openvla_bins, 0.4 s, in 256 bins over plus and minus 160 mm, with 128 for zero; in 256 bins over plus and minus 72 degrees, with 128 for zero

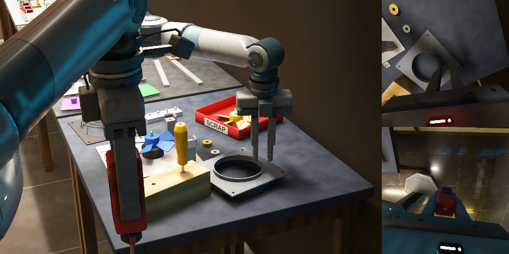R -83 94 799, 4 91 42, 23 40 -89, 42. L 177 70 1515, 3 91 42, 100 -3 -1, 24. Base. Camera 777, -3 -91 -42

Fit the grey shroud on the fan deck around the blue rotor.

128 128 128 128 128 128 62 129 141 134 128 127 127 48 128 128 128
